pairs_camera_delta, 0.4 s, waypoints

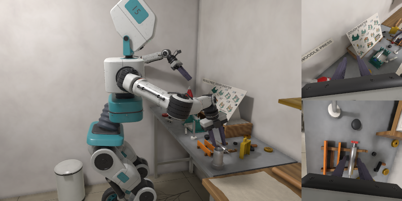R 361 233 1155, 30 90 30, 92 -36 14, 42. L 289 -166 1647, 66 75 -10, -39 23 -89, 40. Base. Camera 536, -1 -97 -24

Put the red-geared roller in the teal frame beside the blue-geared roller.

R: position x=+0 y=+0 z=+0 rotation rx=+0.0 ry=+0.0 rz=-0.1 grip=-42 | L: position x=+0 y=+0 z=+0 | base forward=+0 left=+0 turn_left=+0.0
